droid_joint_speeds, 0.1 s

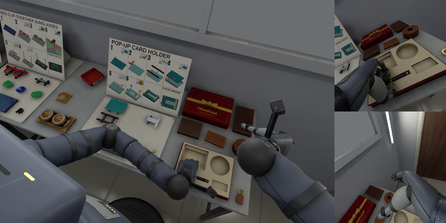R joints -16 119 27 136 -119 75 -18, 499 -326 324, 69 26 -68, 26 -96 -11, 96, tips 15 -12 123, 21 106 124, 4 106 125, -13 107 122, -28 104 102. L joints 53 -11 -91 96 15 -101 109, 378 -200 24, 3 -21 -98, -99 -14 0, 9, tips 18 -30 107, 18 -64 108, 6 -43 71, -10 -42 61, -22 -40 56. Torso joints 689. Base. Camera 135 -165 785, 53 22 -82, 44 -90 4

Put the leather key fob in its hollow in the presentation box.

[0.00, 0.00, 0.00, 0.00, 0.00, 0.00, 0.00, 0.00, 0.000, 0.000, 0.000, 0.000, 0.000, 0.000, 0.000, 0.000, 0.000, 0.000, 0.000, 0.000, 0.000, 0.000, 0.000, 0.05, -0.02, 0.09, 0.08, 0.05, -0.11, -0.05, 0.91, 0.000, 0.000, 0.000, 0.000, 0.000, 0.000, 0.000, 0.000, 0.000, 0.000, -0.010, 0.013, 0.000, 0.000, 0.000, 0.000, 0.000, 0.000, 0.00]
